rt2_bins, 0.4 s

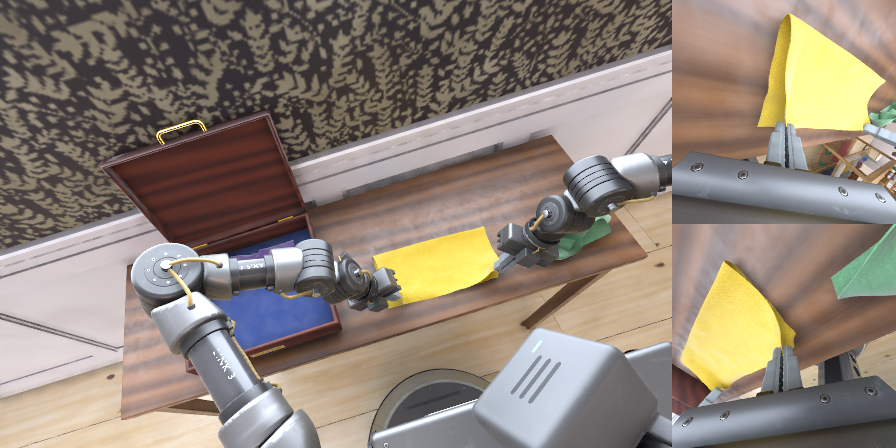R 382 -199 43, 0 37 -93, -53 -78 -32, 2. L 392 60 43, 0 -50 -86, 3 -86 50, 2. Base. Camera 128 145 883, 51 -1 -86, -26 -95 -15

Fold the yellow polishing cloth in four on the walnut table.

0 127 128 124 129 128 128 255 128 128 124 126 128 128 255 128 128 128
